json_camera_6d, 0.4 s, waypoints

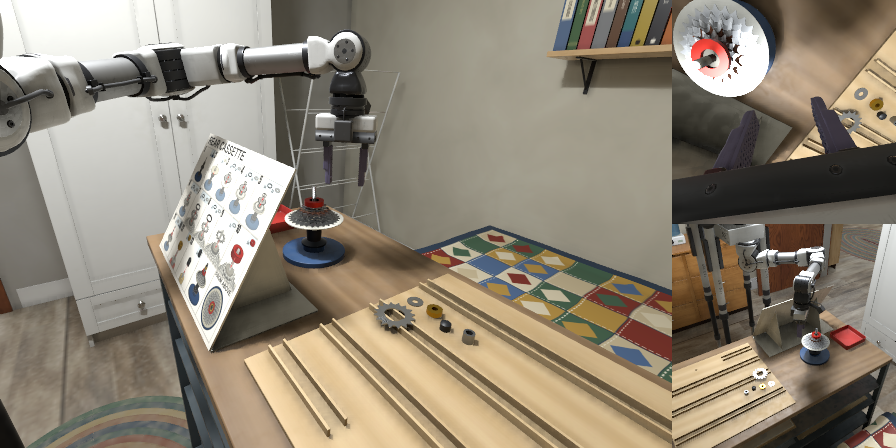R 18 -91 671, -3 93 37, 98 10 -17, 55. Base. Camera 377, 3 -93 -38
{"arm": {"position": [0.018, -0.091, 0.671], "rotation": [0.195, -0.358, 0.913, 0.980, 0.098, -0.171], "gripper": 0.055}, "base": [0.000, 0.000, 0.000]}

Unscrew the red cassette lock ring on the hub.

{"arm": {"position": [-0.027, -0.119, 0.715], "rotation": [0.812, -0.194, 0.550, 0.583, 0.323, -0.746], "gripper": 0.055}, "base": [0.000, 0.000, 0.000]}
